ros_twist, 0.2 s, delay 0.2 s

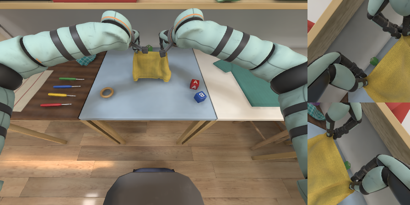R 687 -45 182, 35 0 -94, 85 41 32, 0, tips 13 29 105, 18 42 105, 2 39 105. L 687 78 184, 35 0 -94, -93 14 -34, 0, tips 13 -31 104, 18 -42 106, 4 -40 105. Base. Head 0 40. Camera 231 0 449, 54 0 -84, 0 -100 0

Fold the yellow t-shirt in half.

right_twist: {linear: {x: -0.053, y: 0.000, z: -0.031}, angular: {x: 0.00, y: 0.11, z: 0.00}}
right_gripper: {position: 0.000}
right_thumb: {thumb_x: 0.000, thumb_y: 0.000, thumb_z: 0.000}
right_index: {index_x: 0.000, index_y: 0.000, index_z: 0.000}
right_middle: {middle_x: 0.000, middle_y: 0.000, middle_z: 0.000}
left_twist: {linear: {x: -0.053, y: 0.000, z: -0.032}, angular: {x: 0.00, y: 0.11, z: 0.00}}
left_gripper: {position: 0.000}
left_thumb: {thumb_x: 0.000, thumb_y: 0.000, thumb_z: 0.000}
left_index: {index_x: 0.000, index_y: 0.000, index_z: 0.000}
left_middle: {middle_x: 0.000, middle_y: 0.000, middle_z: 0.000}
cmd_vel: {linear: {x: 0.000, y: 0.000}, angular: {z: 0.00}}
head: {pan: 0.00, tilt: 0.00}
